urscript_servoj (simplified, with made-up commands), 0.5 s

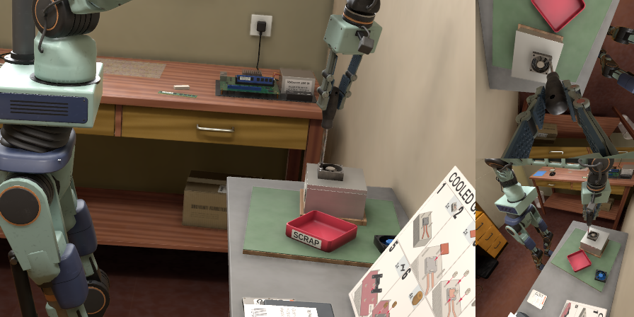R joints 42 59 60 64 -34 86 -104, 602 -94 276, -12 22 -97, -93 -37 2, 30. Torso joints 433. Base. Camera 226 -1705 708, 11 94 -34, 99 -8 8
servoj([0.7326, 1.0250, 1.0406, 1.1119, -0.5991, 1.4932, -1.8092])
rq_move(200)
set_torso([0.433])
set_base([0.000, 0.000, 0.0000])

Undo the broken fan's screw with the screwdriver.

servoj([0.5526, 1.1283, 1.0936, 0.9076, -0.8507, 1.7531, -2.7609])
rq_move(255)
